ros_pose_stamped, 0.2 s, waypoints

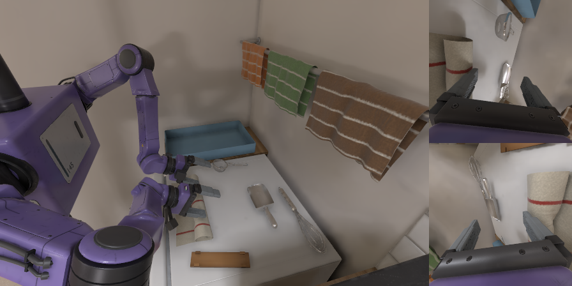R 494 -102 92, 86 1 -50, -50 0 -86, 94. L 494 48 92, 87 0 -50, 50 1 87, 94. Base. Camera 430 -536 644, 16 81 -57, 98 -22 -2
right_pose: {position: {x: 0.4937, y: -0.1024, z: 0.0919}, orientation: {x: -0.614, y: 0.612, z: -0.351, w: 0.355}}
right_gripper: {position: 0.0937}
left_pose: {position: {x: 0.4937, y: 0.0479, z: 0.0923}, orientation: {x: 0.609, y: 0.615, z: 0.355, w: 0.354}}
left_gripper: {position: 0.0938}
base: {forward: 0.0000, left: 0.0000, turn_left: 0.000}

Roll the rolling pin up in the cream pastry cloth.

right_pose: {position: {x: 0.4939, y: -0.1025, z: 0.0916}, orientation: {x: -0.614, y: 0.612, z: -0.351, w: 0.355}}
right_gripper: {position: 0.0939}
left_pose: {position: {x: 0.5144, y: 0.0474, z: 0.0946}, orientation: {x: 0.609, y: 0.615, z: 0.355, w: 0.354}}
left_gripper: {position: 0.0940}
base: {forward: -0.0001, left: 0.0000, turn_left: -0.001}
